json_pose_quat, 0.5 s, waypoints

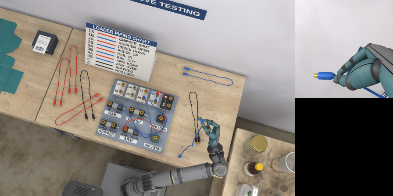R 394 -216 603, 22 85 48, 97 -26 0, 0, tips 13 34 104, 13 47 105, 5 38 53. Base. Camera 31 -60 1957, 28 7 -96, 29 -96 2
{"arm": {"position": [0.394, -0.216, 0.603], "rotation": [0.525, -0.401, -0.311, -0.683], "gripper": 0.000, "thumb": [0.013, 0.034, 0.104], "index": [0.013, 0.047, 0.105], "middle": [0.005, 0.038, 0.053]}, "base": [0.000, 0.000, 0.000]}

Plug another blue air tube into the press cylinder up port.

{"arm": {"position": [0.394, -0.216, 0.593], "rotation": [0.525, -0.403, -0.312, -0.682], "thumb": [0.013, 0.037, 0.103], "index": [0.014, 0.044, 0.104], "middle": [0.005, 0.037, 0.055]}}
